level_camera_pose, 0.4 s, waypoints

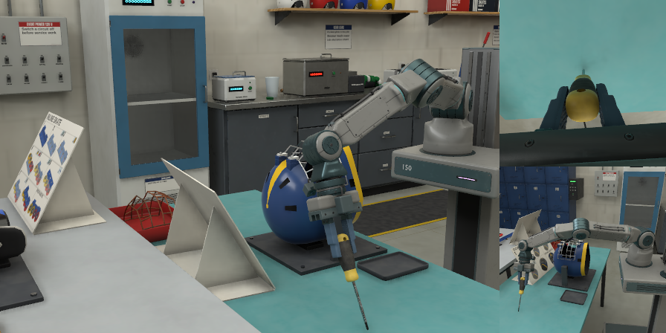R 195 441 1145, 18 94 -30, 85 0 53, 32. Base. Camera 1331, 0 22 98, 100 1 0
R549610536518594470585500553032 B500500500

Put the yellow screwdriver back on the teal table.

R539630551518595473585500553027
